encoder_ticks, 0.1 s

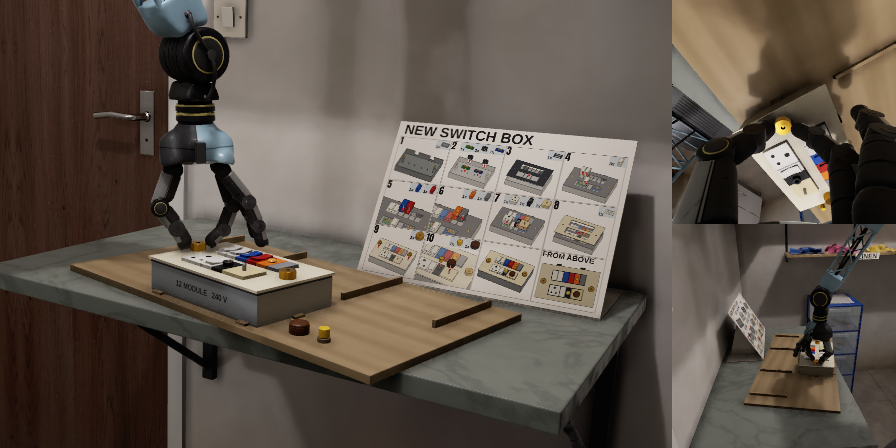R joints 15 36 -4 114 3 28 25, 636 -194 93, 2 -3 -100, 70 -71 4, 20, tips 0 -24 176, 30 96 176, 0 20 178, -30 94 176. Torso joints 529. Camera -355 -970 374, 86 46 -20, 48 -88 4
2217,2461,2002,3340,2081,2371,2329,20,0,-24,176,30,96,176,0,20,178,-30,94,176,529

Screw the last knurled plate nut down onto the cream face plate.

2269,2461,2064,3337,2013,2377,2154,22,0,-25,176,30,95,176,0,21,178,-30,94,176,529
